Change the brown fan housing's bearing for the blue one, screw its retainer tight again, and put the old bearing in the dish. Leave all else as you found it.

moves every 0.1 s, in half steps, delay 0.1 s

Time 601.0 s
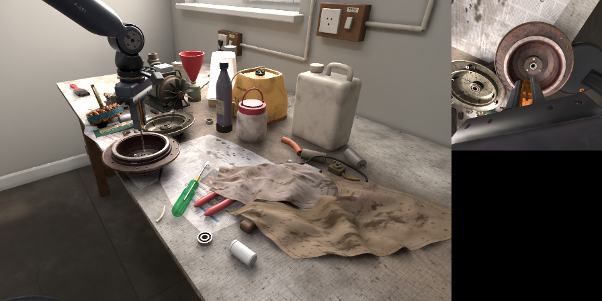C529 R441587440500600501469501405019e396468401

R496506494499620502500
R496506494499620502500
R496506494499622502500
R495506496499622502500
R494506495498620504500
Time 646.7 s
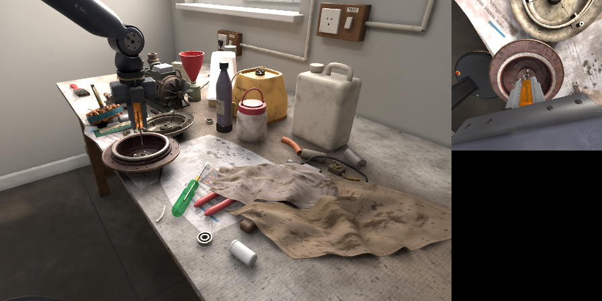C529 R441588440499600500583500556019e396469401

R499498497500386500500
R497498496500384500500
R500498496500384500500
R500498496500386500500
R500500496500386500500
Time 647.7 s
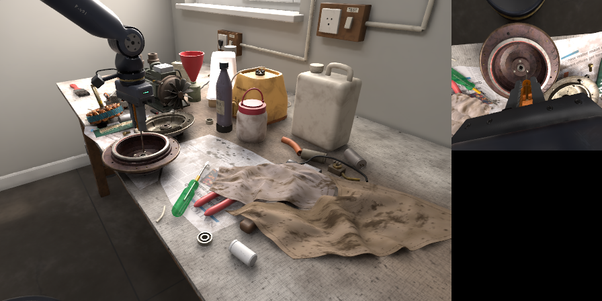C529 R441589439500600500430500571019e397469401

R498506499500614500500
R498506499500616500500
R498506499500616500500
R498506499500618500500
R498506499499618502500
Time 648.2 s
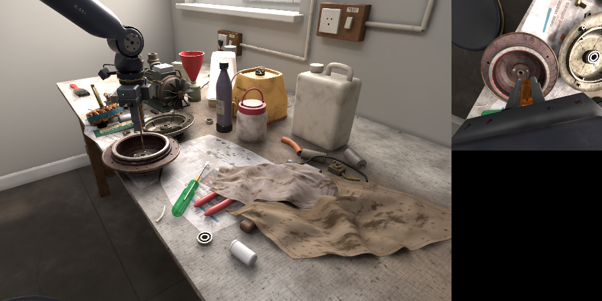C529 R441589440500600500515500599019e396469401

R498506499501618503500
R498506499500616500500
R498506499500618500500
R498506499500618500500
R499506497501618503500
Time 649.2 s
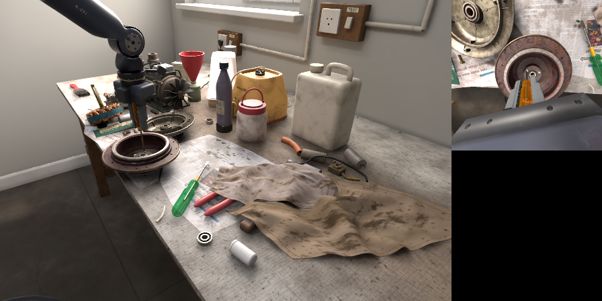C529 R441589440500600500581500442019e397469401

hold
R498502499
R498498499500494500500
R498494499500456500500
R496492498500416500500
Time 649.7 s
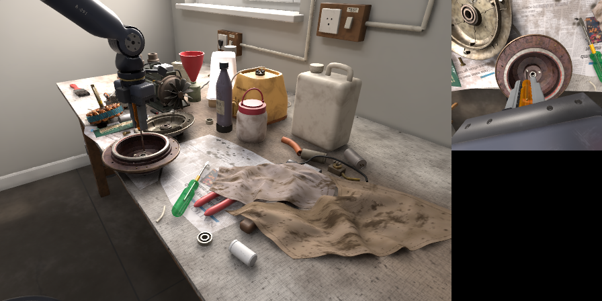C529 R441588440500600500584500446019e396469401

R497488496502398501500
R497486496502394501500
R499484497500394500500
R498486499500392500500
R496488498500394500500
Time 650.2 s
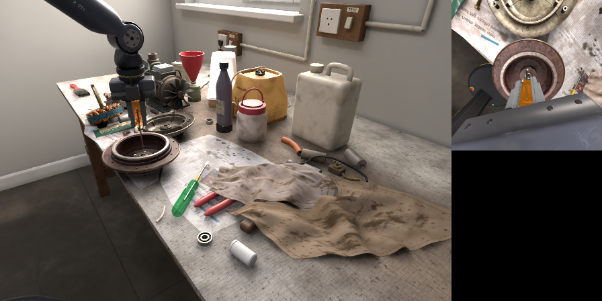C529 R441585440500600500592500539019e395467400

R497492496501394498500
R499496497501394498500
R499498497500392500500
R497498496500392500500
R497498496500394500500
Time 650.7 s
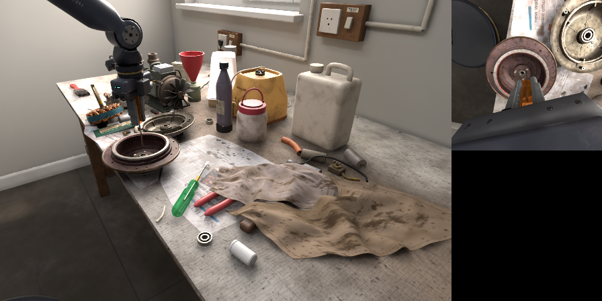C529 R441584440500600500515500599019e395466400

R499498497500394500500
R500498500500394500500
R501500498500392500500
R499500497500392500500
R499502497500394500500
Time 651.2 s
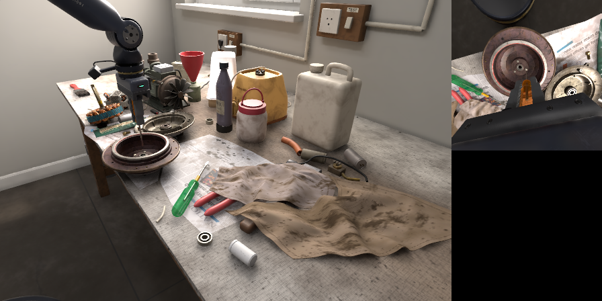C529 R441584440500600500424500565019e395467400

R501502498501394498500
R501502498501394498500
R501502498500394500500
R500502500500394500500
R500502500500402500500
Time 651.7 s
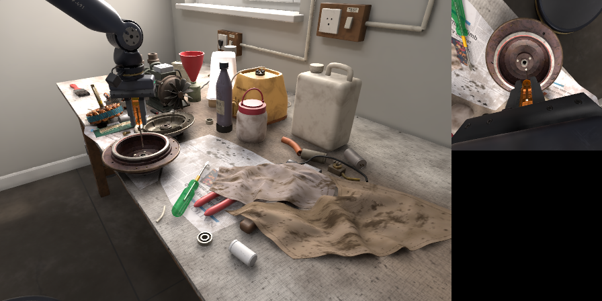C529 R441586440500600500404500471019e396467400

R498500499500438500500
R499498497502478501500
hold
hold
hold
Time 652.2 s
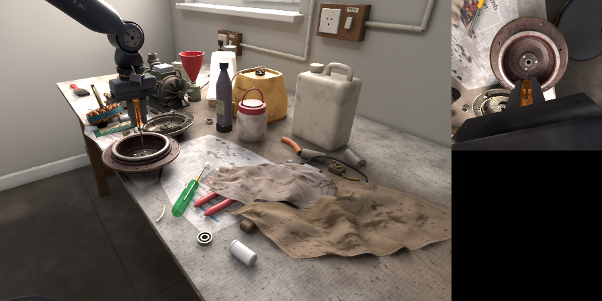C529 R441586440499600501422500437019e396467400

hold
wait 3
R498504504491500491500
R496508509481500484500
R491510514478498481500
R490510511480500482500
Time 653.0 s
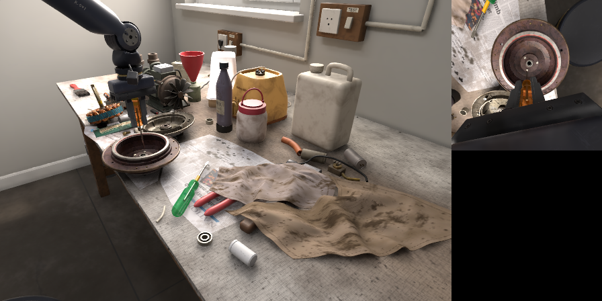C529 R440588442509599489422500437019e393469405

R493506506487500490500
R497504501
R499502497
R499502497
hold
hold
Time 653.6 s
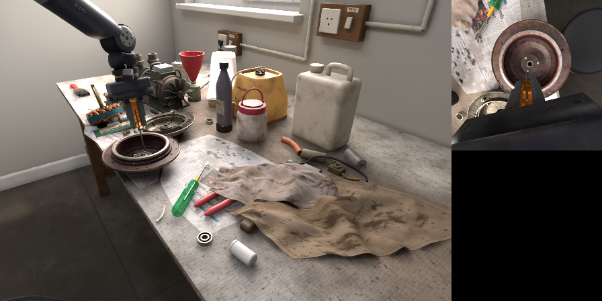C529 R439589443513598484422500437019e392471409

R499500497502508501500
R499500497502522501500
R501502498500532500500
R503502499499534502500
R504502500500534500500
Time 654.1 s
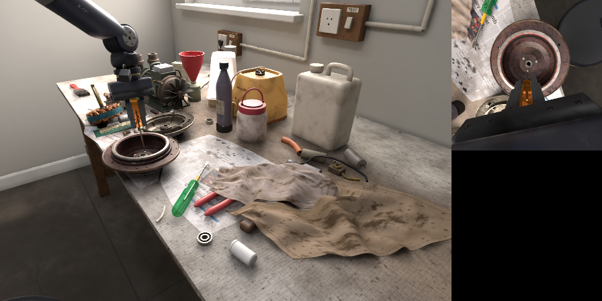C529 R440589443510598482413500451019e392472409

R507502499502534501500
R507502499502534501500
R505500498501534498500
R501500498501534498500
R499500497500534500500
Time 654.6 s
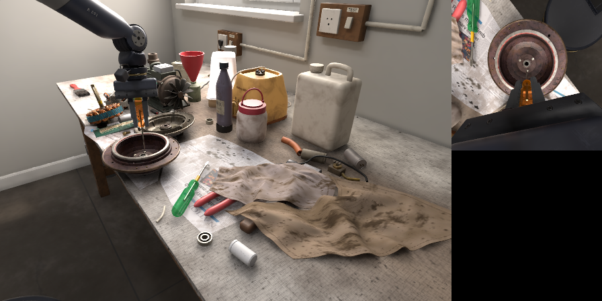C529 R441589443503598480401500485019e395476409

R502502496500534500500
R504502497500534500500
R506500496502534501500
R507500494502536501500
R507502494500536500500
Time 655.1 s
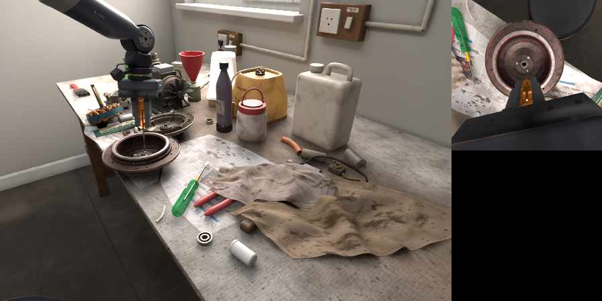C529 R442589443495598480402499518019e398478409

R502502496498534499500
R500500496499534497500
R500500496501534498500
R500500496500534500500
R503500495500534500500
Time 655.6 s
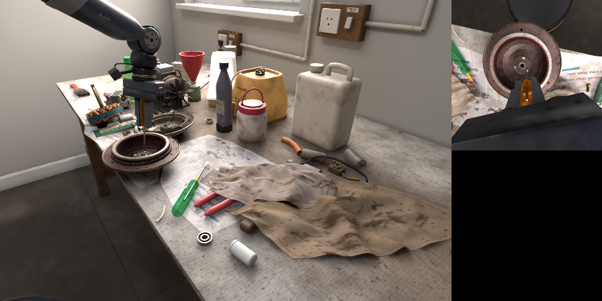C529 R443589443491598482411500546019e400479408

R505500494500534500500
R506500492500532500500
R505500494500532500500
R503500495500534500500
R500502496499534497500
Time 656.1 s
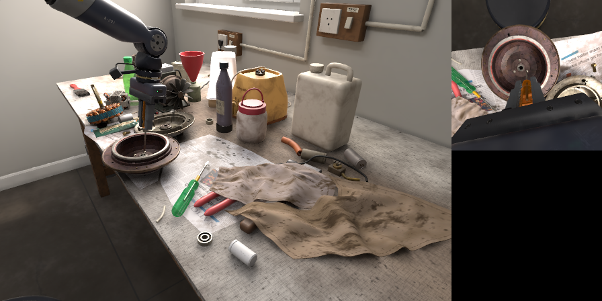C529 R444589442484598486430499572019e402481406

R499502497499534497500
R499498497500498500500
hold
hold
hold
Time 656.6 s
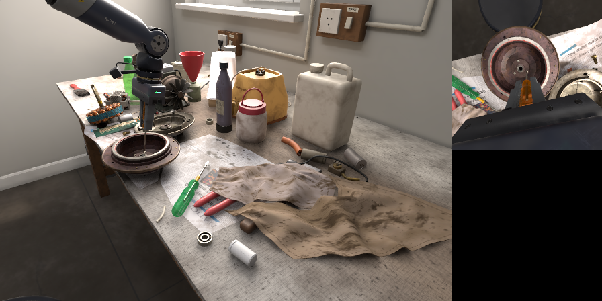C529 R444589442483598487437499578019e403481406

hold
R494502495507498490500
R487506490514498480500
R486512487516500476500
R488518488514500480500
R491524491510500489500
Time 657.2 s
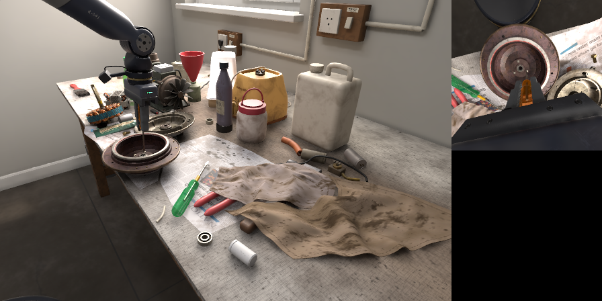C529 R442589440497600497437500578019e398471402

R495530496
hold
hold
hold
hold
hold
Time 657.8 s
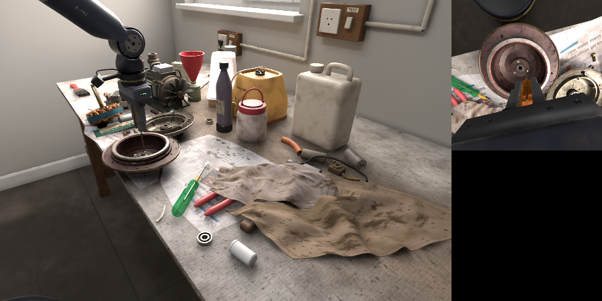C529 R441589440500600500437500578019e397470401

R499530497498504499500
R499530497498510499500
R497530496500512500500
R497530496500512500500
R497530496500512500500
R497530496497512501500
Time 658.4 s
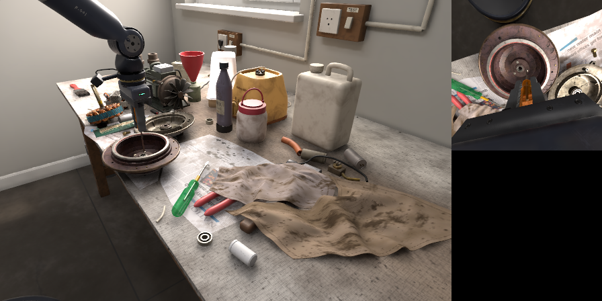C529 R441589440500600500443500582019e397470401

R499530497497510501500
R497530496499508502500
R497530496500506500500
R497530496500504500500
R499530497497504501500
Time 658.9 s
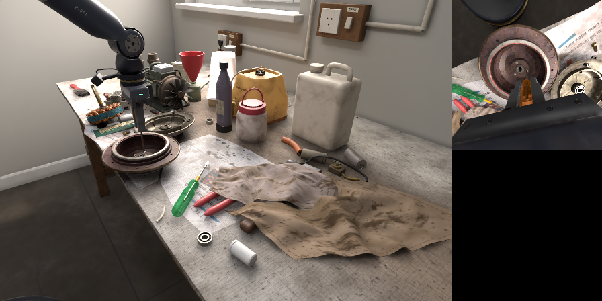C529 R441589440500600500449500586019e397470401

R499530497499506502500
R497530496500506500500
R497530496500506500500
R497530496498506499500
R497530496497506501500
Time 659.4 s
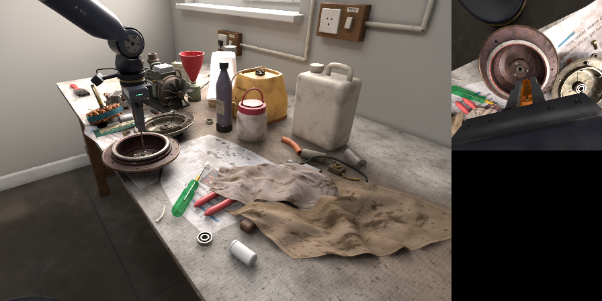C529 R441589440500600501451500587019e397470401

R497530496499506502500
hold
R497530496500506500500
hold
R499530497497506501500
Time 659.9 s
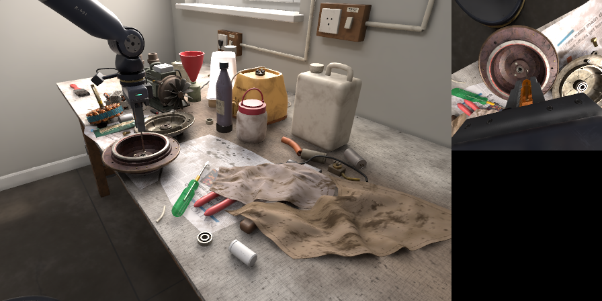C529 R441589440500600501455500589019e397470401

R499530497497506501500
R497530496500506500500
R497530496500506500500
R497530496499508502500
R497530496497512501500
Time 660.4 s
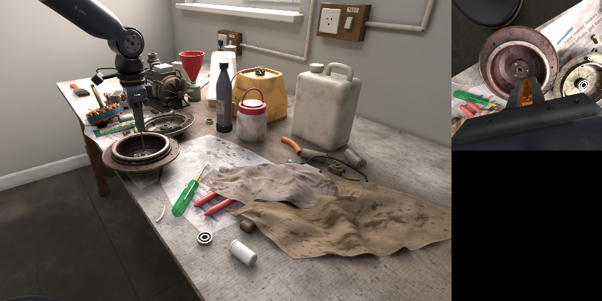C529 R441589440500600500459500591019e397470401

R497530496498514499500
R497530496500514500500
R497530496499514502500
R502500501500498500500
hold
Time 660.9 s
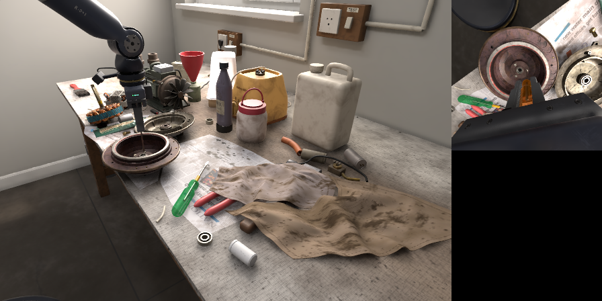C529 R441589440501600501467500594019e397470401

hold
hold
hold
R500498500500494500500
R501496498500490500500
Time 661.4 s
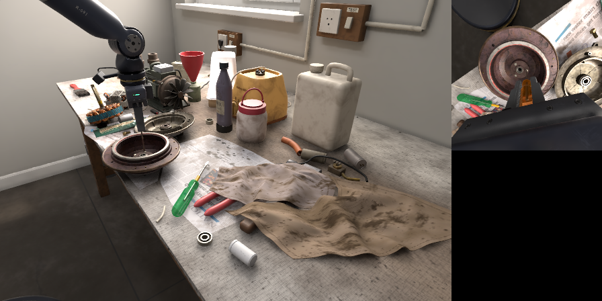C529 R442589440500600500463500593019e397469401

R501492498500492500500
R499488497
hold
hold
hold
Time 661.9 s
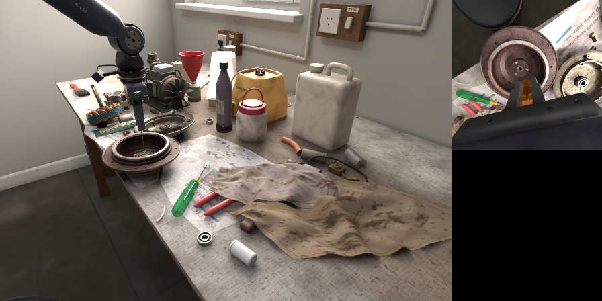C529 R442587440500600500459500591019e396469401

hold
R501494498500456500500
R501490498500412500500
R499486497500396500500
R497486496500394500500
R497488492500396500500
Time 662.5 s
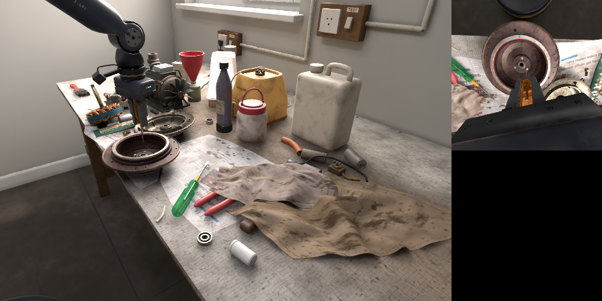C529 R442585440500600500409500541019e396467400

R493492486500398500500
R489494481500398500500
R486498478500396500500
R487498476500396500500
R487498476500396500500
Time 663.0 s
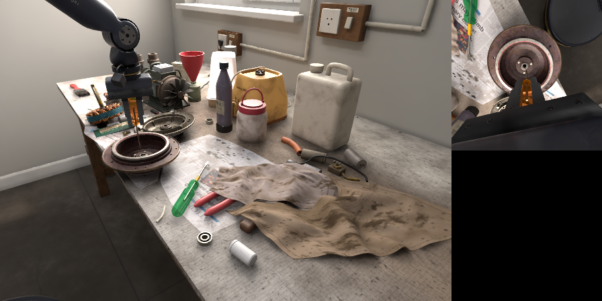C529 R439584436500600500410500455019e395465398

R488500479500396500500
R490502484500396500500
R494502490500396500500
R497502496500396500500
R498504499500394500500
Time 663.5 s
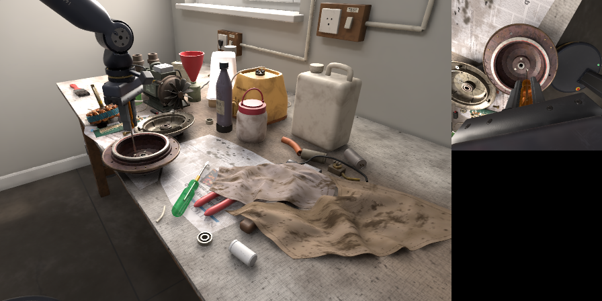C529 R437585432500600500497500400019e394463396

R498502499501400498500
R498500499501440498500
R499498497500478500500
hold
hold
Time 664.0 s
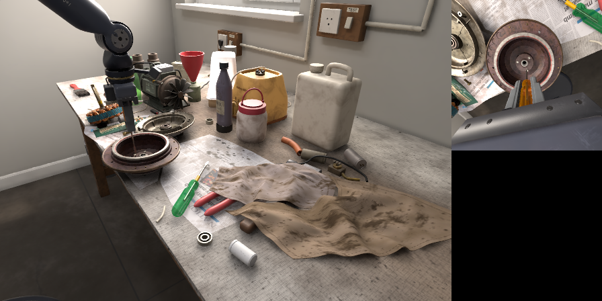C529 R437585432500600500544500410019e394463397

R499506497
R497512496500508500500
R499508497502550501500
R499504497502594501500
R498504499500614500500
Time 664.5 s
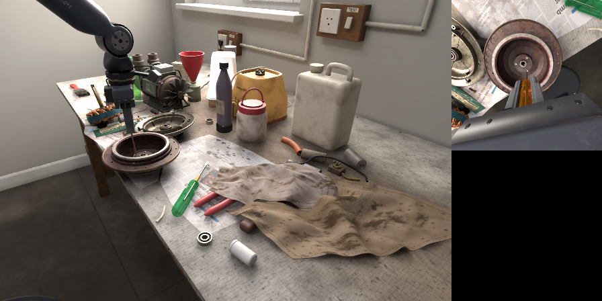C529 R437586432500600500520500402019e394463397

R498504499500618500500
R501504498500620500500
R501504498502620501500
R501504498502620501500
R499504497500620500500
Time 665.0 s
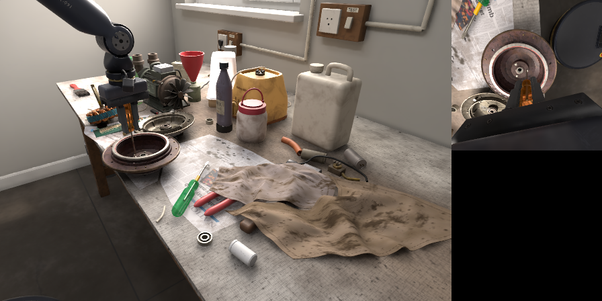C529 R437586431499600500415500448019e395464397

R498504499501620498500
R498504499501620498500
R499504497500620500500
R499504497500620500500
R499504497500620500500
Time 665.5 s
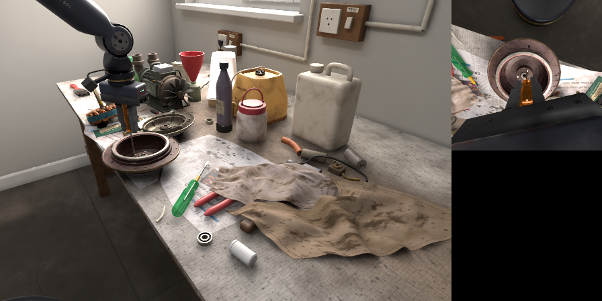C529 R437586431499600500416500554019e394463397

R499504497501620498500
R499504497500620500500
R498504499500620500500
R498504499498620499500
R498504499498620499500
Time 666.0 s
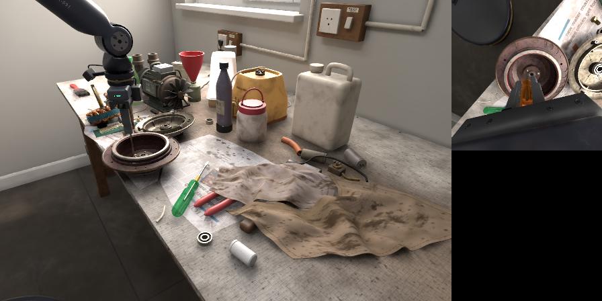C529 R437586432500600500512500599019e394463397

R501504498500620500500
R501504498500620500500
R500504500500620500500
R498504499498620499500
R498504499498620499500
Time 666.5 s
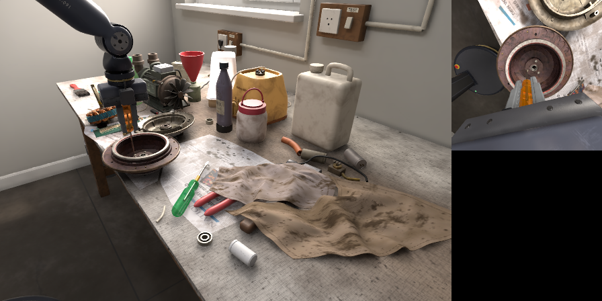C529 R437586432500600500595500532019e394463397

R501504498500620500500
R501504498500618500500
R501504498500610500500
R499504497500570500500
R499504497500526500500
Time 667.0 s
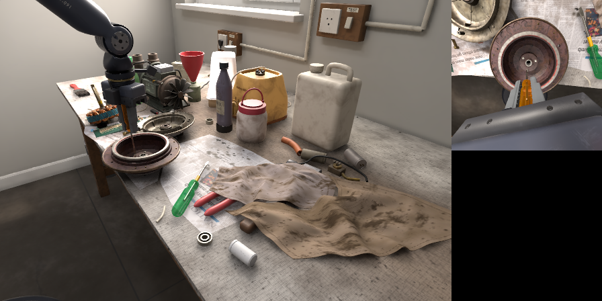C529 R437586432500600501581501441019e394464397

hold
hold
R499498497
R498494499500494500500
R498494499500452500500
R496496498500406500500
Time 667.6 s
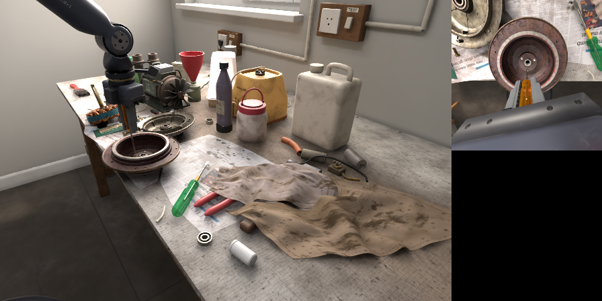C529 R437586432500600500580501440019e394463397

R497498496501386498500
R499498497501382498500
R499498497500382500500
R499498497500384500500
R499498497500382500500
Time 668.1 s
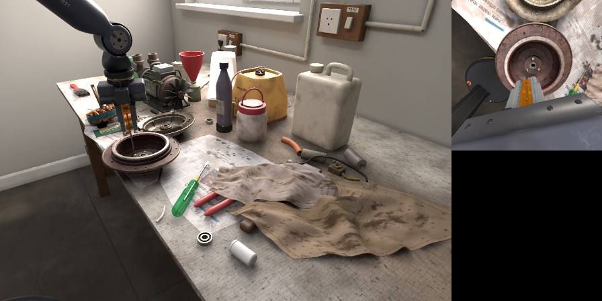C529 R436586432500600500589500547019e394463397

R501498498500380500500
R501498498500382500500
R500498496500382500500
R500498496500382500500
R502498496500382500500
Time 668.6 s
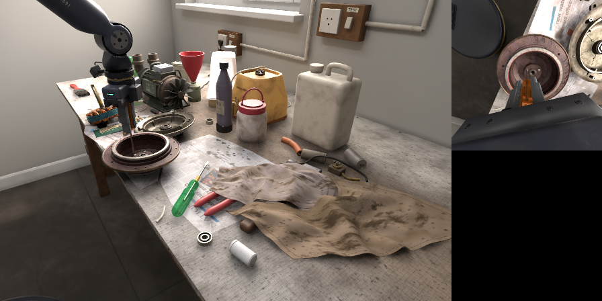C529 R437586431500600500496500600019e394463396

R501498498500382500500
R501498498500382500500
R501498498500382500500
R499498497500382500500
R498500499500382500500
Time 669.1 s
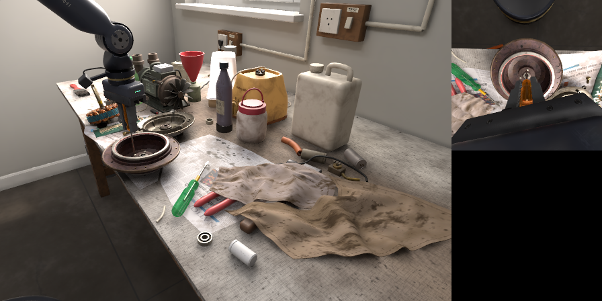C529 R437586431500600500408500540019e394463396

R500500500500382500500
R500498500500382500500
R498498499501382498500
R498498499501382498500
R498498499500382500500
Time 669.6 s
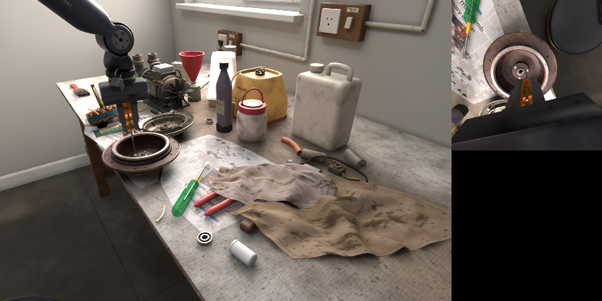C529 R437586432500600500424500435019e394463397

R500498500500382500500
R498498499500382500500
R498498499500382500500
R498500499500390500500
R498504499500430500500
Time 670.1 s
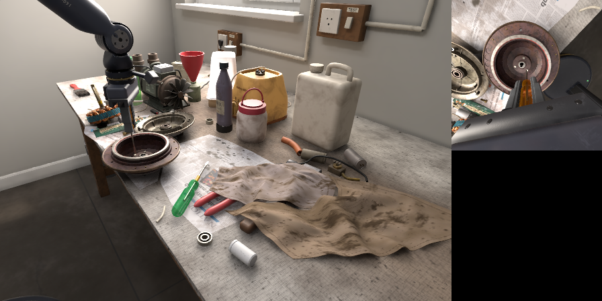C529 R437586432500600500525500403019e394463397

R499508497500486500500
R499506497502546501500
R500504496502594501500
R499504497500616500500
R501504498500620500500
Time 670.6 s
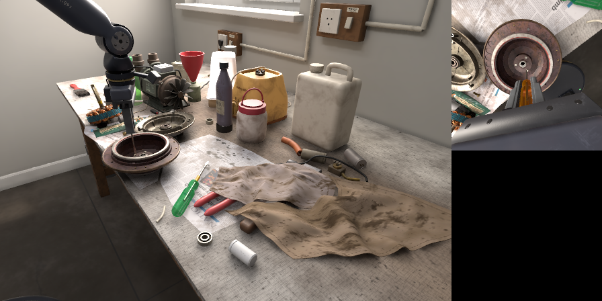C529 R437586432500600501498501400019e394464397

R499504497500620500500
R499504497500620500500
R499504497500620500500
R500504496500620500500
R500504496500620500500
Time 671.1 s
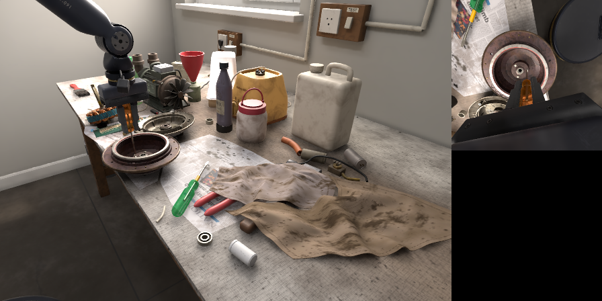C529 R437587432500600500409500458019e394464397

R500504496500622500500
R499504497500622500500
R499504497500620500500
R499504497500622500500
R499504497500620500500
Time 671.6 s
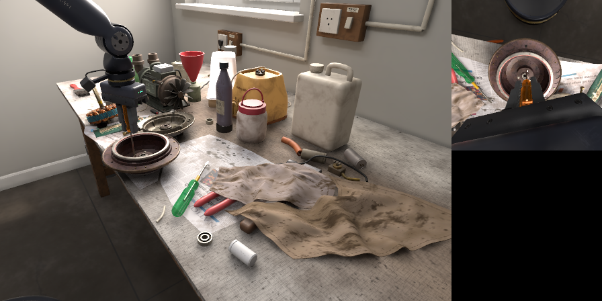C529 R437587431499600500423499564019e395464397

R499504497500620500500
R498504499498620499500
R498504499498620499500
R499504497500620500500
R499504497501620498500
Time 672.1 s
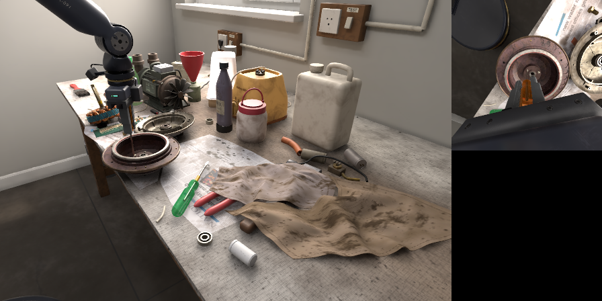C529 R437587432500600500524500597019e394463397

R498504499500620500500
R498504499500620500500
R500504500500620500500
R500504500500620500500
R501504498500622500500
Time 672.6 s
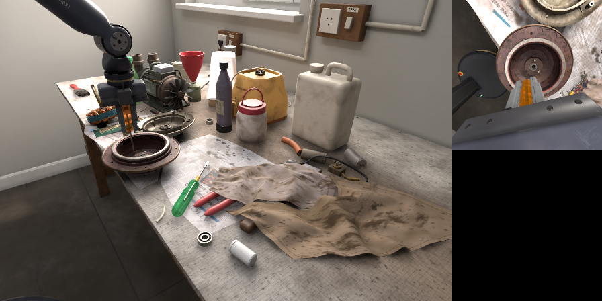C529 R437587432500600500598500522019e394463397

R501504498500622500500
R501504498500612500500
R499504497500572500500
hold
R499504497500506500500
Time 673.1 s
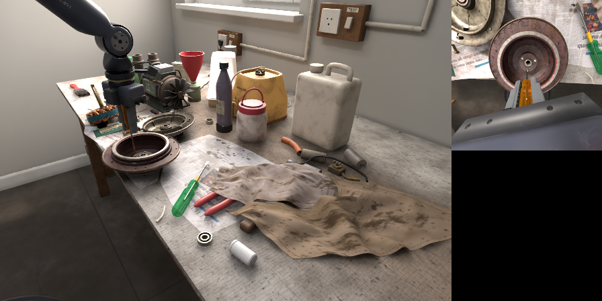C529 R437587432500600501579500439019e394463397

hold
hold
R499498497
R499494497500494500500
R498494499500452500500
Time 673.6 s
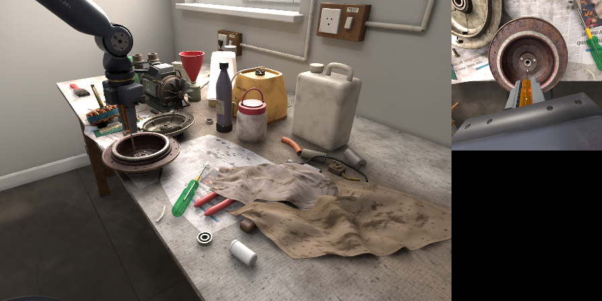C529 R437586432500600500579500439019e394463397

R498496499500406500500
R499496497500384500500
R497498496500382500500
R497498496500382500500
R499498497500382500500
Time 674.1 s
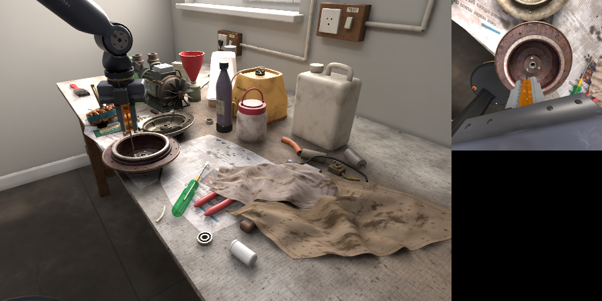C529 R436586432500600500593500537019e394463397

R499498497500382500500
R500500496500382500500
R500500496502382501500
R501498498502384501500
R501498498500382500500
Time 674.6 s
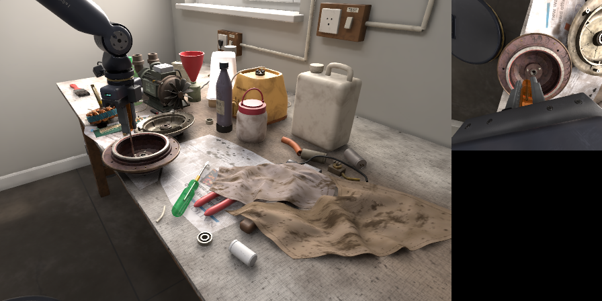C529 R437586431500600500508500600019e394463396

R501498498500380500500
R501498498500382500500
R501498498501384498500
R499498497501382498500
R499498497500382500500
